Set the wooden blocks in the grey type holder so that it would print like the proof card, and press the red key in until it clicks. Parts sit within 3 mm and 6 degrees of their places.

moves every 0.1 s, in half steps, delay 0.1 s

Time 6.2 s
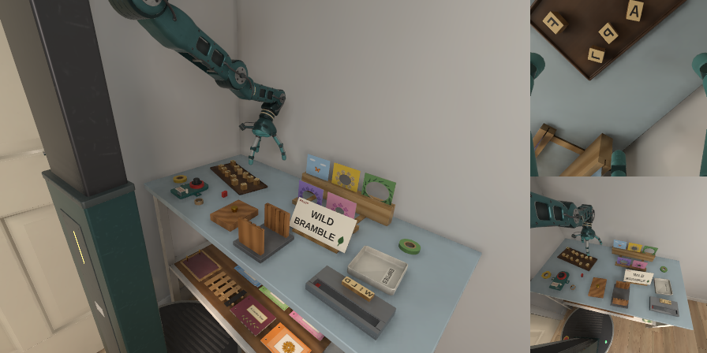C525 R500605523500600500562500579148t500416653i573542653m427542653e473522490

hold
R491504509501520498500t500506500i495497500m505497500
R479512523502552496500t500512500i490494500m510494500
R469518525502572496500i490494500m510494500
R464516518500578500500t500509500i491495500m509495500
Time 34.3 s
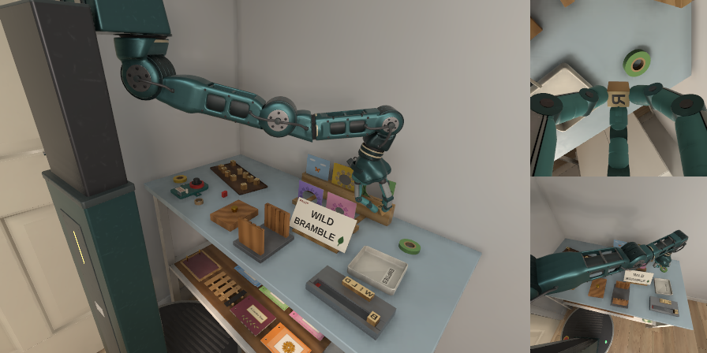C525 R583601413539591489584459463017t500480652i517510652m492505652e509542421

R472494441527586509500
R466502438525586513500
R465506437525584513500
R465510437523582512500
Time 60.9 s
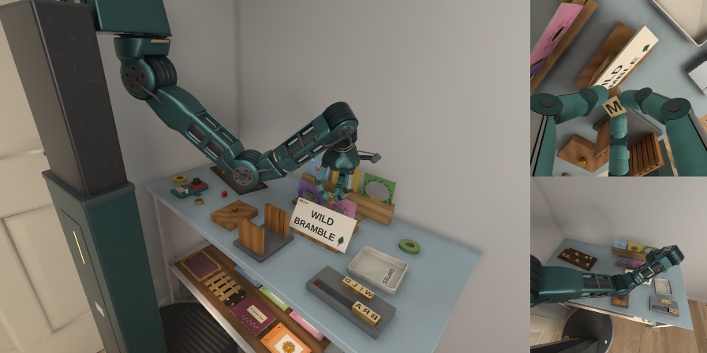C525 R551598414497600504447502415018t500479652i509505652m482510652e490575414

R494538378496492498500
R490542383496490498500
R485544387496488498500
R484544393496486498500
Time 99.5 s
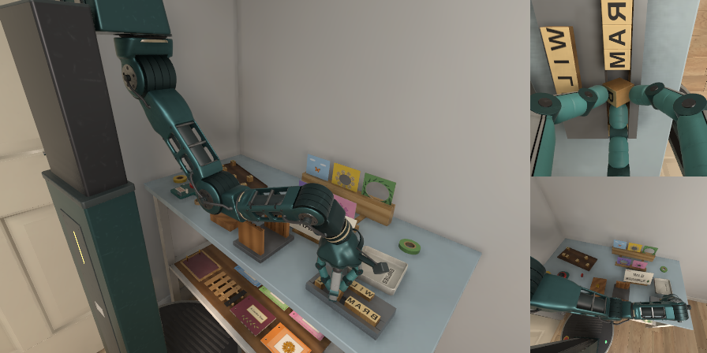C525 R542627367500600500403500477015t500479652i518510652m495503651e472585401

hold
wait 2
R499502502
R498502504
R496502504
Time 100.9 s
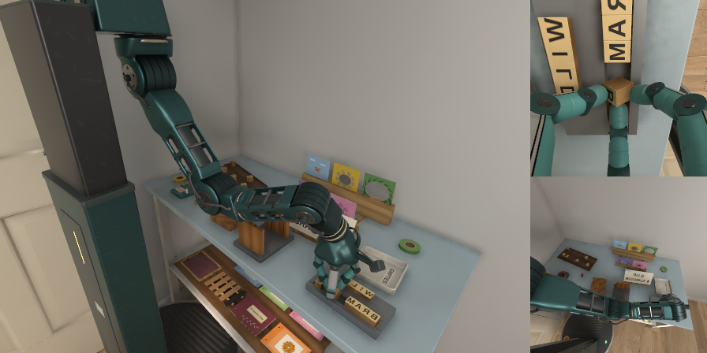C525 R541627368500600500403500477018t500478652i519511652m494503651e472585402

Rt500498500i502501500
Rt500498500i502501500
hold
R500496500
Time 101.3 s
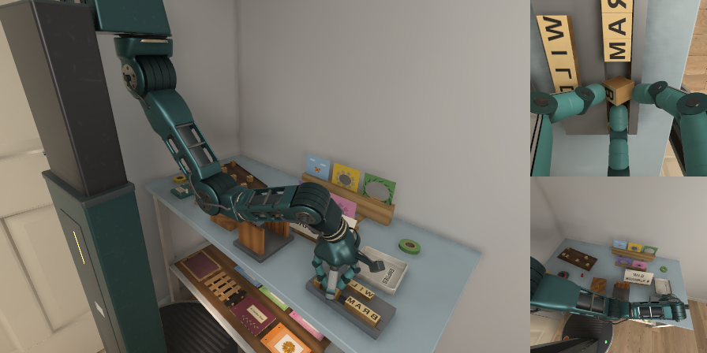C525 R540627368500600500403500477022t500476652i521512652m492504651e472586402

R500488500t500502500m499501501
R500478500t500503500i499499500m497502501
R500472500t500502500m491505501
R503472499496504504500i498499501m490506501
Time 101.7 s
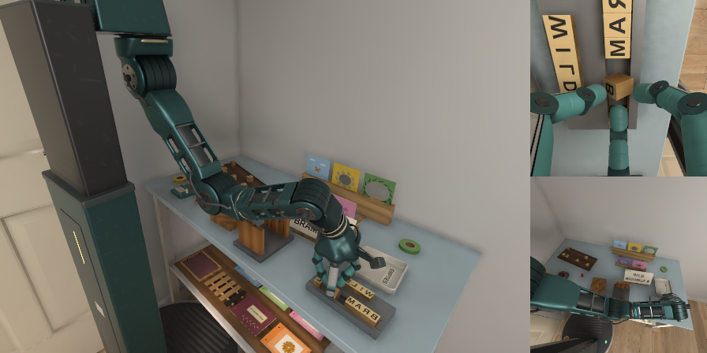C525 R540624368500600500403500477023t500478652i521512652m489506652e472585402

R504476500487512509500m491505501
R506484501477522515500
R506490501468530520500
R509494500461536523500
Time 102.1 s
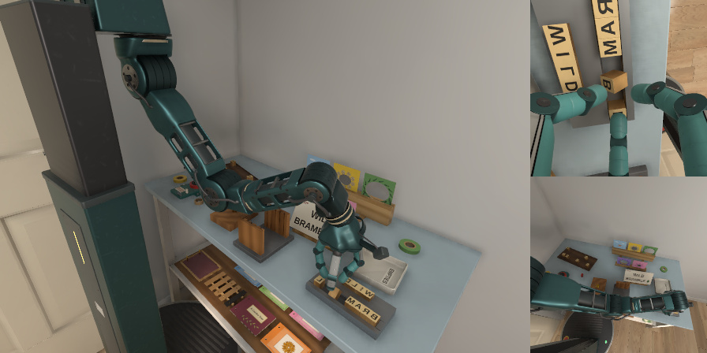C525 R541620368487598483401486496028t500478652i520511653m481511653e477584406

R509500500459538524500
R509504500461536523500
R507504499465532520500
R505504498471526517500
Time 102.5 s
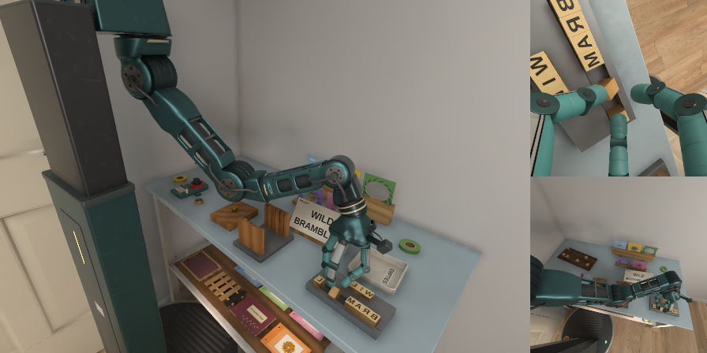C525 R542620367467588466406474523028t500478652i520511653m480511653e485580413

R505504498478518512500
R503502499486510506500
R500500500494504504500
hold
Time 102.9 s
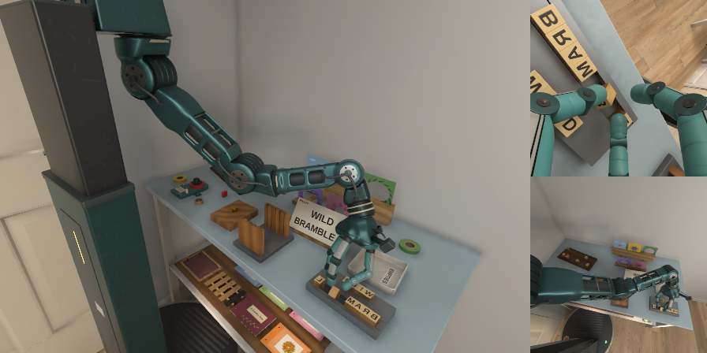C525 R543620367458582460411471534028t500478652i520511653m480511653e488577415

hold
hold
R499510497
R499520497
R501524498
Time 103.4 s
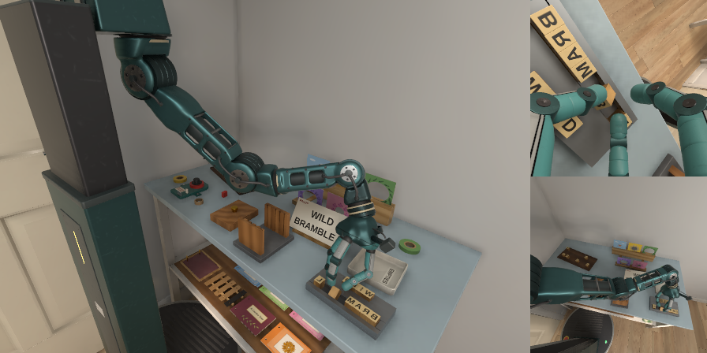C525 R543622366458582460411471534028t500478652i520511653m480511653e488577415

R500520500
R500514500
R500510500
R500508500
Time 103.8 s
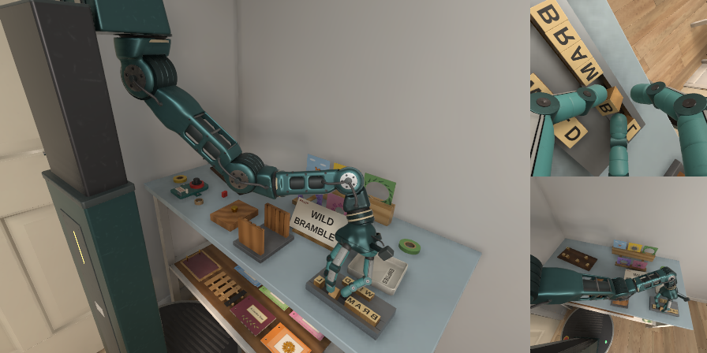C525 R543625366458582460411471534028t500478652i520511653m480511653e488577415

R500506500
hold
hold
hold
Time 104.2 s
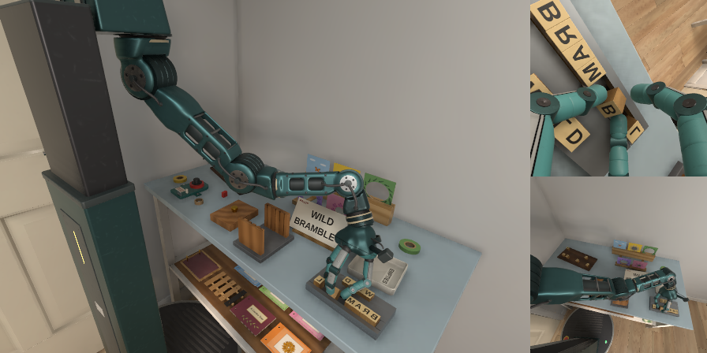C525 R543627366458582460411471534028t500478652i520511653m480511653e488577415

Rt500504501i495497500m505497500
hold
Rt500504501i495497500
Rt500506500i495497500m505497500
Rt500501499i495497499m501500499
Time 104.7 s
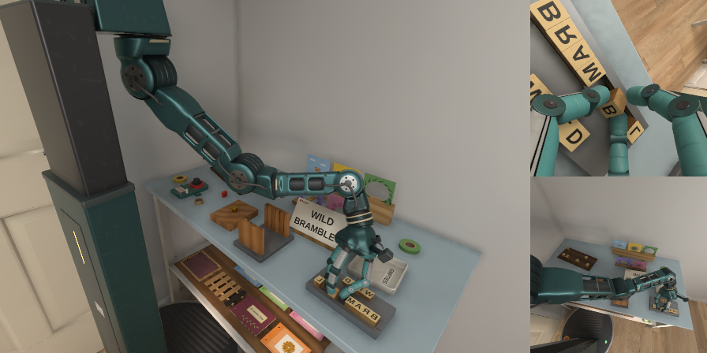C525 R543627366458582460411471534019t500481653i514508653m484509653e488577415

Ri495497499
Ri495497500
hold
Ri496498500
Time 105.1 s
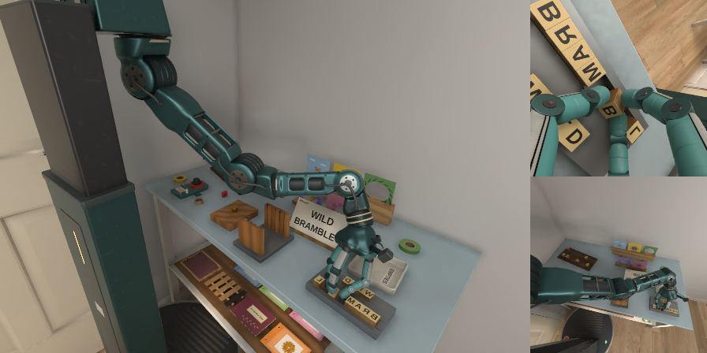C525 R543627366458582460411471534016t500481653i509505653m484509653e488577415

Ri495497500
Rt500503498i496498497m504498498
Rt500504499i496498497m505497498
R500496500504500497500t500504499
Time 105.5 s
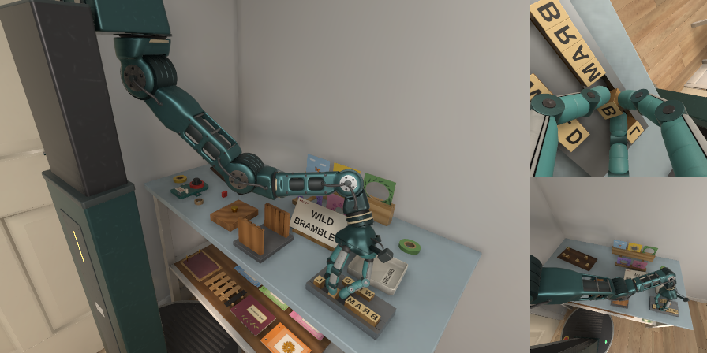C525 R543626366458582460411471534013t500482652i507504652m484509652e488577415

R498490499505500494500
R496488496512500486500
R494486495520500479500
R491486491528502472500m504497498
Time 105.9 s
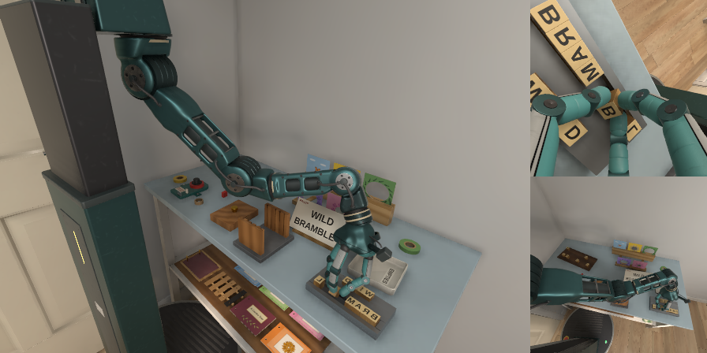C525 R542624366466588467408477532013t500482653i507504652m485509652e484580413

R490490488536500464500
R490494488537500463500
R491496491536500464500
R494496495528500472500
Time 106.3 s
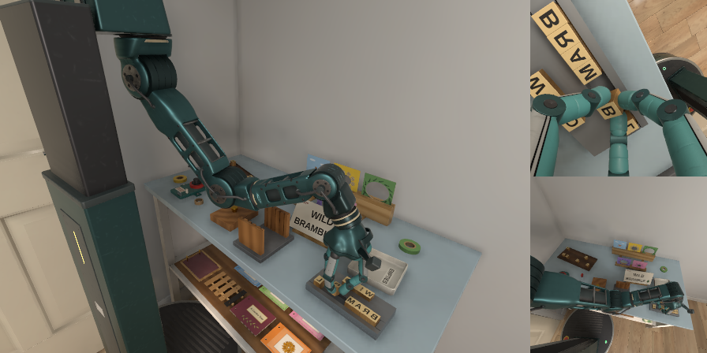C525 R541623364491599492404494528013t500482653i507504652m485509652e475585406

hold
hold
hold
hold
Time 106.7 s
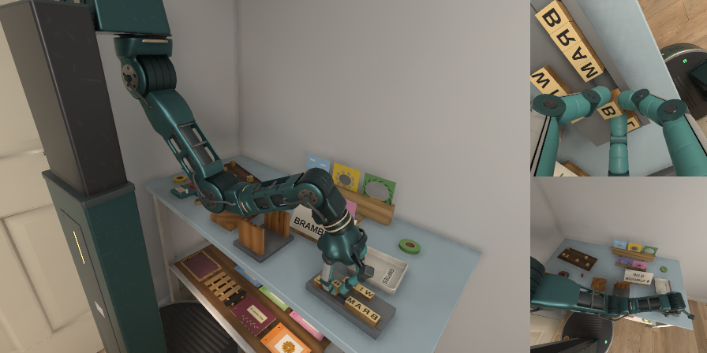C525 R541623364497600497404498528013t500482653i507504652m485509652e473586405

R498506499510502489500i498499499m503497498
R498510499518504482500m503497498
R497512496514504485500m503497498
R498512499506502492500m503497498
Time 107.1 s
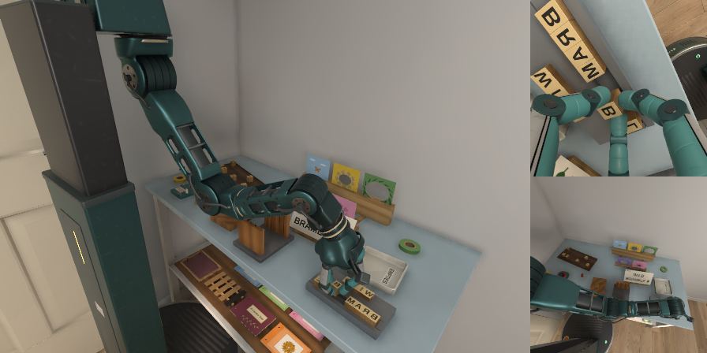C525 R541624364506600506405504530013t500482653i507504652m485509652e470587403

R500514500502500496500m503496498
R500512500t500504498m503496498
R500510500496500503500m503496499
R500508500496500504500m503496499
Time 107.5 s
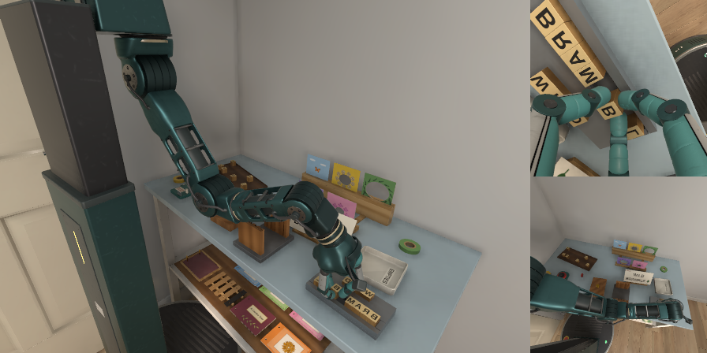C525 R541627364507600506405505530013t500482652i507504652m484509652e469588404

Rm503496499
R499502502499500502500m504496498
Ri499499500m504496498
R500502500t500503499m504496498
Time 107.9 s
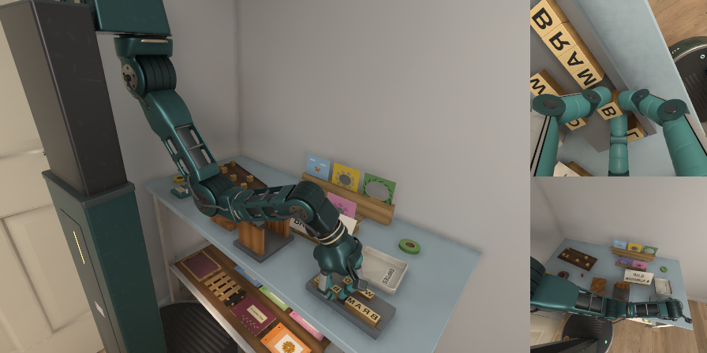C525 R541627364505600505405504530013t500482652i507504652m484509652e470588404

Rt500502499m503497498
Rt500501500i500500499m501499500
Rt500499500i501500500m499500500
Rt500499500i502501500m499501500
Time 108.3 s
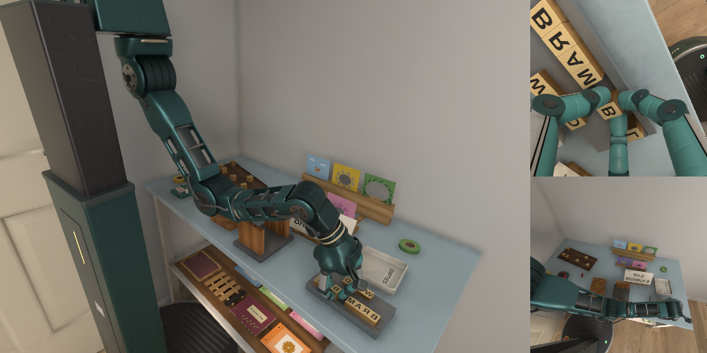C525 R541627364505600505405503530014t500481653i507504652m483510653e470588404

Rt500498500m498501500
Rt500498500i503502501m498501500
Rt500495500i508505501m496502500
Rt500497500i515509501
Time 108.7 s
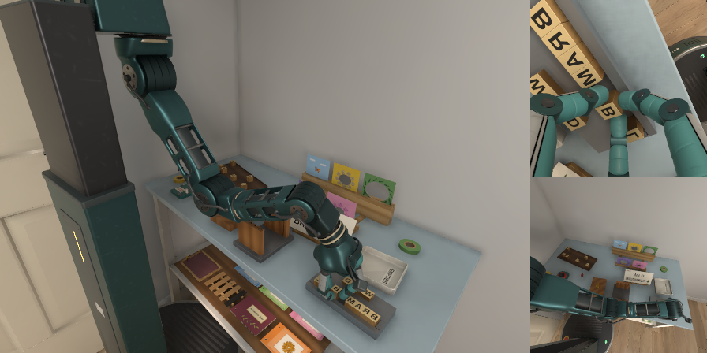C525 R541628364505600505405503530018t500478653i508505651m481511653e470588404

Rt500499500i516509501m499501500
Ri515509501
Ri509505501
Ri500500501
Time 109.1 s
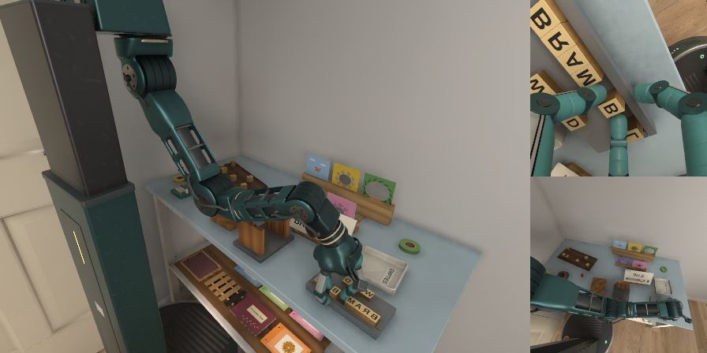C525 R541628364505600505405503530033t500477653i525514652m480511653e470588404

Ri496498501
Ri495497500
R500498500
R500494500
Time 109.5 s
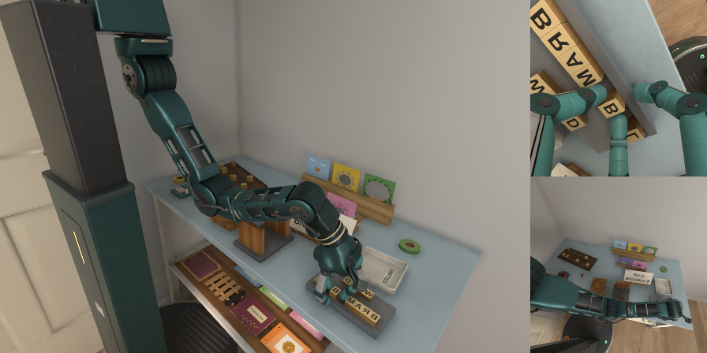C525 R541627364505600505405503530029t500477653i520512652m480511653e470588404

R500488500
R500482500500498500500
R499478502500494500500
R495478511497482501500
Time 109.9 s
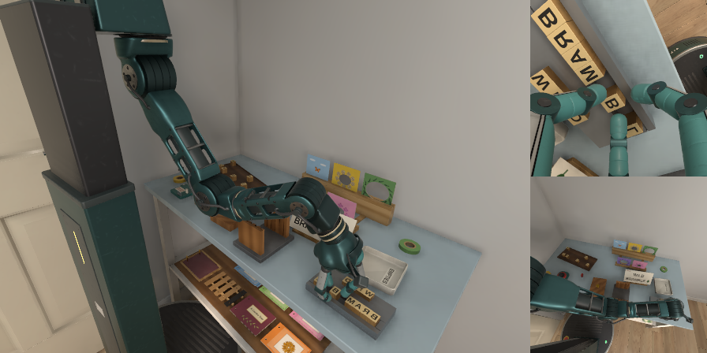C525 R541624364505600505404503528029t500477653i520512652m480511653e470587404

R487480521496470503500
R478490534496456504500
R476496539496446504500
R476502539496446504500
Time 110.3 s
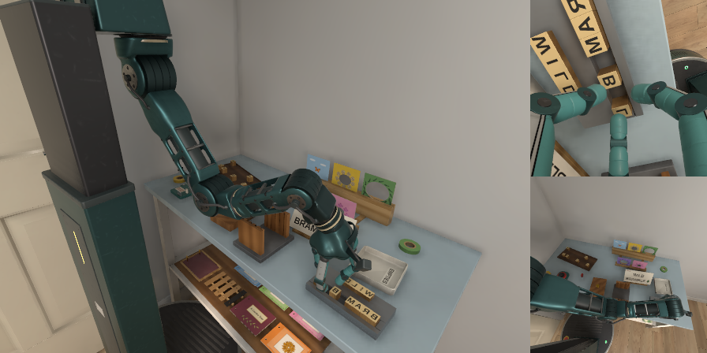C525 R537622370502600502400502499029t500477653i520512652m480511653e469589405

R481504533496454504500
R488504519496472503500
R496500507500488500500
hold
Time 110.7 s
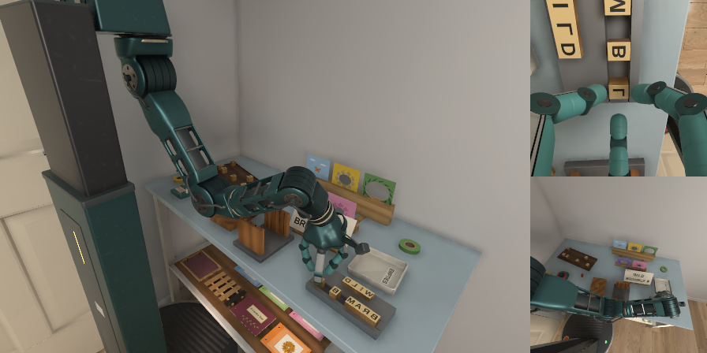C525 R535622375500600499403500476029t500477653i520512652m480511653e468590406

hold
R498512499500502500500
R498524499
R498528499
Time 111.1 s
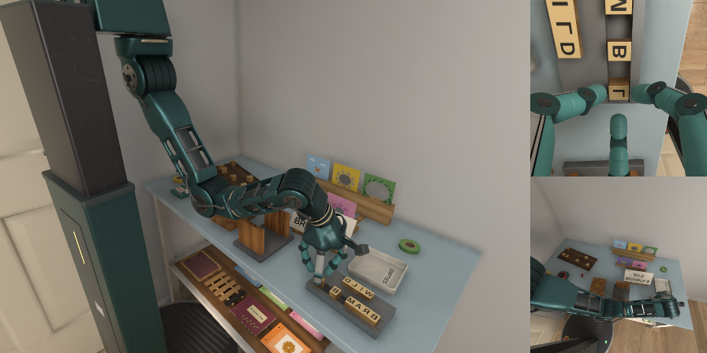C525 R534625375500600500403500477029t500477653i520512652m480511653e467590406

R500522500
hold
hold
R500500500
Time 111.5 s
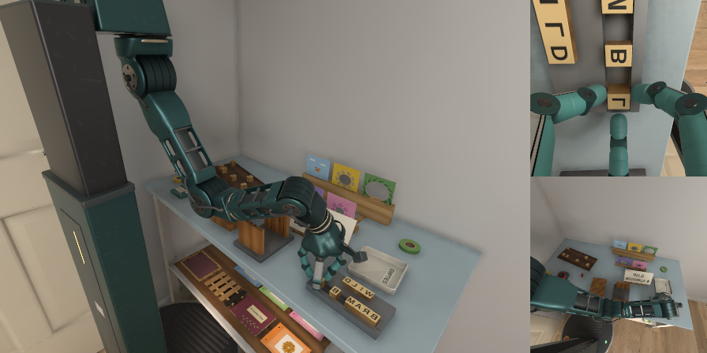C525 R534627375500600500403500477029t500478652i520512652m480511653e466591407

hold
Rt500503500i498499500m503498500
Rt500505500i496498500m505497500
Rt500505500
Rt500500499i501500500m505497500
Rt500503498i497498498m503498498
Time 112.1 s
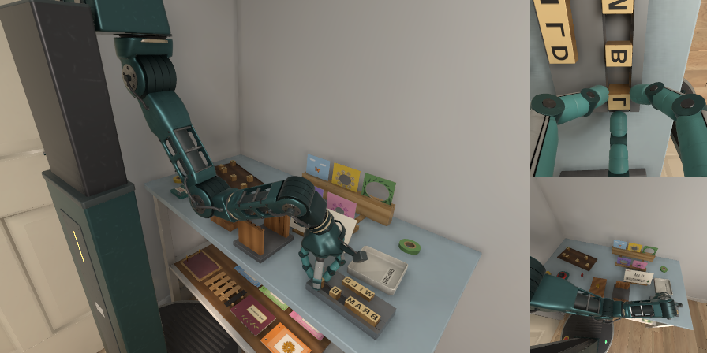C525 R534627375500600500403500477024t500480653i519511653m483510653e466591407

Rt500504498i495497497m505497497
R501502498i495497498
R504500496
R506500492
